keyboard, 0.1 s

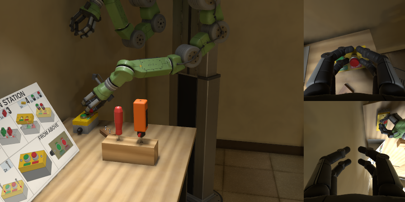R -334 174 1528, -49 77 -41, 84 29 -45, 18, tips 18 -17 147, 18 17 146, -18 17 147, -18 -17 147. L -287 492 1403, -69 71 15, 39 19 90, 4, tips 19 11 144, 18 -9 142, -18 -20 146, -18 21 146. Base. Camera 579, 0 31 95, 100 0 0

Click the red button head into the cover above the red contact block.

L> d1 r1 z2 thumb 0 4 2 index 0 -5 3 middle 0 -6 3 ring 0 5 2
